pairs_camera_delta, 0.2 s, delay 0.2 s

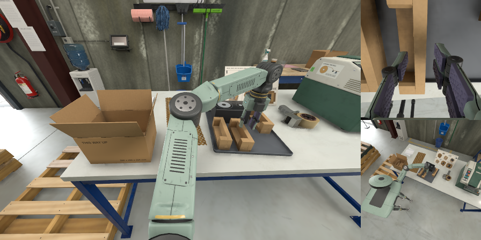R 329 21 596, 0 82 57, 100 4 -5, 39. Base. Head -12 35. Camera 458, 0 -82 -57

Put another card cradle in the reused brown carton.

position x=+0 y=+24 z=+17 rotation rx=+0.0 ry=+0.0 rz=-0.1 | head pan=-0.1 tilt=+0.0
